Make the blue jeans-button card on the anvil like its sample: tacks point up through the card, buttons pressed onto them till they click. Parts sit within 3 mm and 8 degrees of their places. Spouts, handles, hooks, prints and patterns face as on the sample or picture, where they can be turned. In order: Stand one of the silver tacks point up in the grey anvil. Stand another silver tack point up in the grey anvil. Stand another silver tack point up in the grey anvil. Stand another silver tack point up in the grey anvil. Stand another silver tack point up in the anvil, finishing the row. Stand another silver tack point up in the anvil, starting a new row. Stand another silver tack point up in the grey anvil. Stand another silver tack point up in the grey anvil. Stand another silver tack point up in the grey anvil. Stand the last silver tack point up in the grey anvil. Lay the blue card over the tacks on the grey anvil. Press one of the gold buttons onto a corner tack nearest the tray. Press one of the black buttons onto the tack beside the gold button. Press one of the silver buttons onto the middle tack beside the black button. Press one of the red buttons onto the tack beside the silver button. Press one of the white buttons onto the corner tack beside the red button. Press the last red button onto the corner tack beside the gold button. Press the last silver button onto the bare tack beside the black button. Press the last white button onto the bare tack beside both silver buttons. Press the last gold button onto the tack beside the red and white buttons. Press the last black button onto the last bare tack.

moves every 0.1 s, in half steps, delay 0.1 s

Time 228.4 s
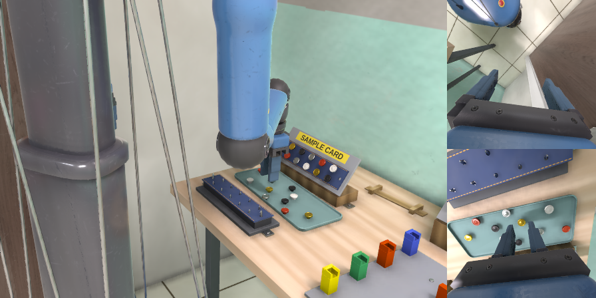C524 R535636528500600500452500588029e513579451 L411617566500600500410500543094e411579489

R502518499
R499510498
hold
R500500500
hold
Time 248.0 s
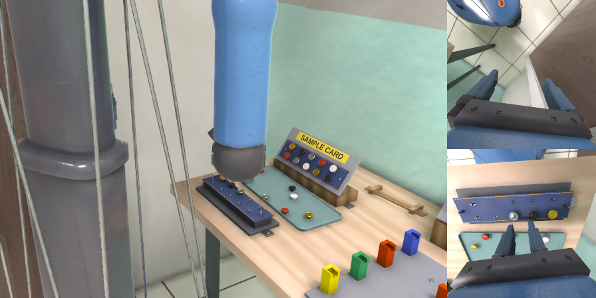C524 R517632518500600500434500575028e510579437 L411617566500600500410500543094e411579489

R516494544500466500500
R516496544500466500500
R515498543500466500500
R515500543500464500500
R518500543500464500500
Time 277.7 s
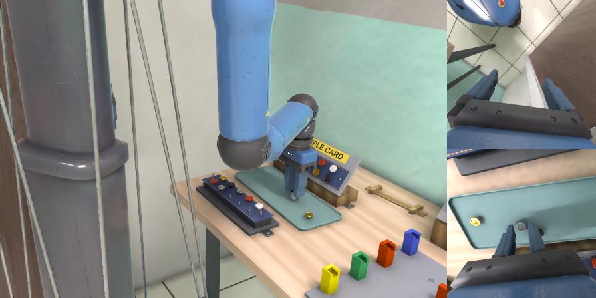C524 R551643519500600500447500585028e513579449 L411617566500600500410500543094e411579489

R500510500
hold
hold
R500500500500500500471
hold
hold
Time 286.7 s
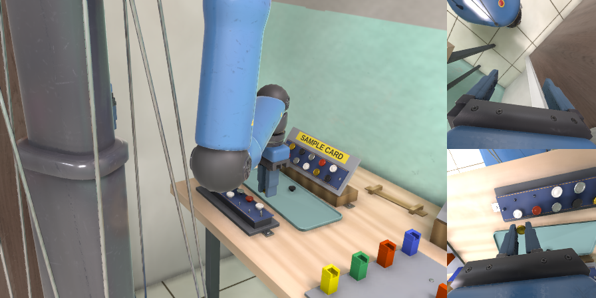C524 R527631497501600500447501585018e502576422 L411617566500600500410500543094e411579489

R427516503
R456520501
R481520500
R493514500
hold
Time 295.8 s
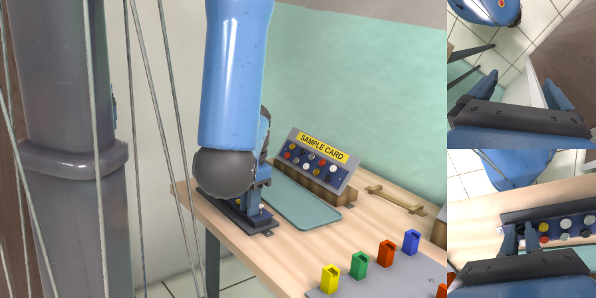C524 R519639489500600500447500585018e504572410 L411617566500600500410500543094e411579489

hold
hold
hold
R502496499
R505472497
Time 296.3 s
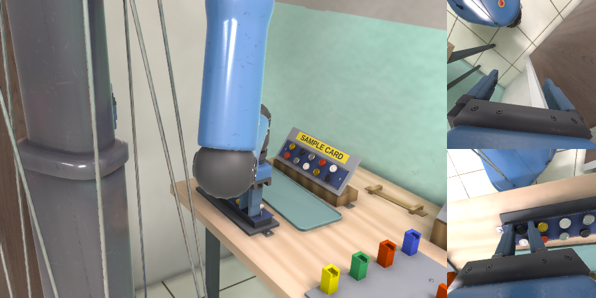C524 R519639489500600500447500585028e504572411 L411616566500600500410500543094e411579489

R513448494500500500521
R538436488
R561438481
R568452476
R563470480
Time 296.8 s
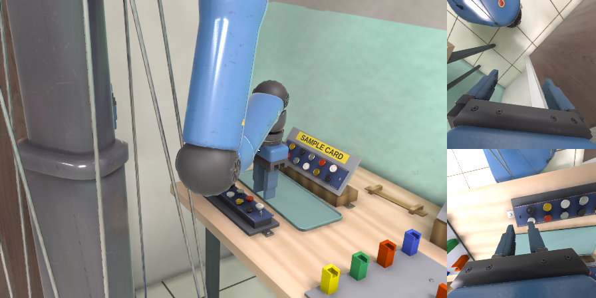C524 R529624485500600500447500585032e497572412 L411616566500600500410500543094e411579489

R545482486
R528490492
R513496494
R503498498
hold
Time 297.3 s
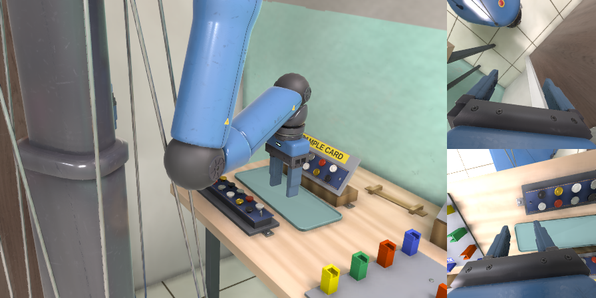C524 R538621482500600500447500585049e491573419 L411617566500600500410500543094e411579489

hold
hold
hold
hold
hold
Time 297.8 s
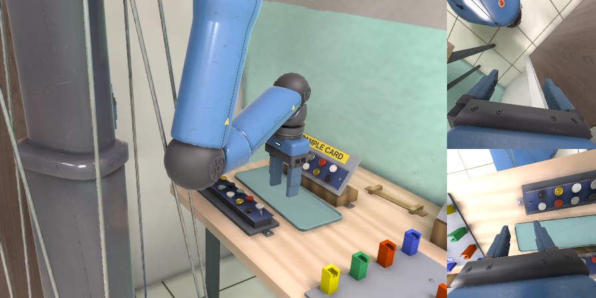C524 R538620483500600500447500585049e492573419 L411617566500600500410500543094e411579489

hold
hold
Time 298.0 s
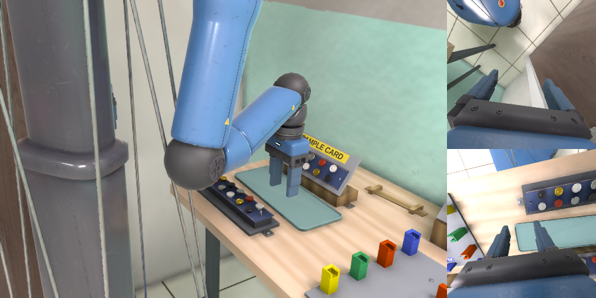C524 R538620483500600500447500585049e492573419 L411617566500600500410500543094e411579489

hold
hold
hold
R500500500
done
